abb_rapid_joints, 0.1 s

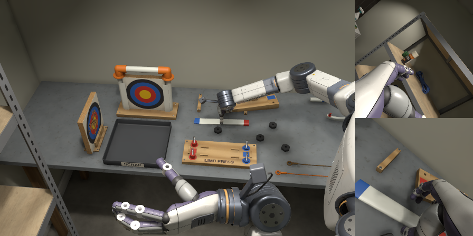R joints 57 52 -82 68 39 -73 107, 585 -508 864, 0 1 -100, 24 -97 -1, 57, tips 15 11 124, 24 83 125, 6 83 125, -10 40 66, -22 40 59. L joints 64 58 -3 128 27 -94 125, 498 404 1553, 96 -26 9, -26 -97 0, 96, tips 15 12 123, 21 -106 124, 4 -106 125, -13 -107 122, -28 -104 102. Torso joints 810. Base. Camera 279 735 2091, 28 -66 -70, -93 -36 -4
T_ROB_R: MoveAbsJ [57.4,51.8,-81.7,68.0,39.1,-73.3,107.4], vmax, fine, tool0;
T_ROB_R: g_MoveTo 56.8;
T_ROB_R: Set_thumb [15.0,10.9,124.1];
T_ROB_R: Set_index [23.9,82.6,125.0];
T_ROB_R: Set_middle [6.4,82.8,125.5];
T_ROB_R: Set_ring [-9.8,40.1,65.8];
T_ROB_R: Set_little [-21.6,39.6,59.1];
T_ROB_L: MoveAbsJ [63.6,57.8,-3.0,127.7,26.7,-93.6,125.5], vmax, fine, tool0;
T_ROB_L: g_MoveTo 96.0;
T_ROB_L: Set_thumb [15.0,12.0,123.1];
T_ROB_L: Set_index [21.1,-105.6,124.2];
T_ROB_L: Set_middle [3.9,-106.2,125.3];
T_ROB_L: Set_ring [-12.6,-106.9,121.5];
T_ROB_L: Set_little [-28.1,-104.4,102.2];
Set_torso [810.0];
Set_base [0.0,0.0,0.0];

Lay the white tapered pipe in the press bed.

T_ROB_R: MoveAbsJ [56.8,50.8,-81.9,66.6,38.3,-72.6,107.9], vmax, fine, tool0;
T_ROB_R: g_MoveTo 49.1;
T_ROB_R: Set_thumb [15.0,14.8,124.1];
T_ROB_R: Set_index [23.9,80.1,125.0];
T_ROB_R: Set_middle [6.4,80.3,125.0];
T_ROB_R: Set_ring [-9.8,40.6,65.2];
T_ROB_R: Set_little [-21.4,39.7,59.1];
